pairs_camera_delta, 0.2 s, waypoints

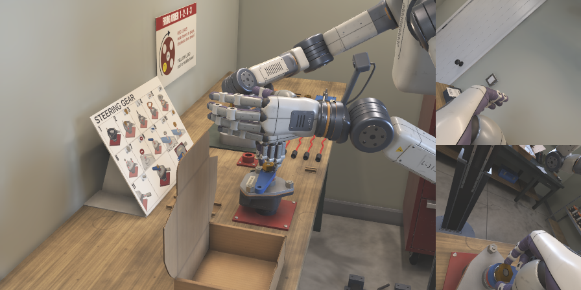R 135 50 1355, -2 91 41, 71 30 -64, 16, tips 15 23 124, 15 65 126, 7 44 74, -10 40 66, -21 39 59. L 34 -84 876, -76 -30 58, 64 -20 74, 96, tips 15 12 123, 21 -106 124, 4 -106 125, -13 -107 122, -28 -104 102. Base. Camera 725, 2 -92 -39

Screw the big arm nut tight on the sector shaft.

R: position x=+0 y=+0 z=+0 rotation rx=-1.0 ry=+26.0 rz=+11.6 grip=-16 thumb thumb_x=+2 thumb_y=+23 thumb_z=-6 index index_x=+3 index_y=-20 index_z=-7 middle middle_x=+0 middle_y=+0 middle_z=-3 ring ring_x=+0 ring_y=+0 ring_z=-3 little little_x=+0 little_y=+0 little_z=-2 | L: position x=+0 y=+0 z=+0 | base forward=+0 left=+0 turn_left=+0.0
